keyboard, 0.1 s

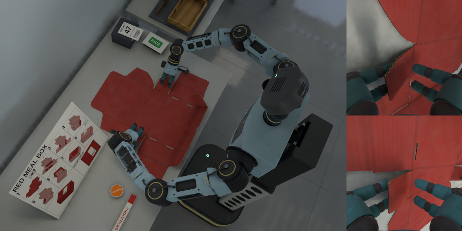R 136 1571 804, -18 86 -48, -30 -51 -81, 33, tips 19 -25 109, 19 25 110, -19 25 110, -19 -25 109. L -2 1577 516, 35 86 37, 37 -49 79, 25, tips 19 21 109, 19 -21 109, -19 -21 109, -19 21 109. Base. Camera 1594, 10 92 37, 99 -11 0

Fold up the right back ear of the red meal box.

R> a1 r4 s3 e1 L> d2 r3 w1 e1 l2 x10 thumb 0 -3 -2 index 0 4 -3 middle 0 5 -3 ring 0 -5 -3
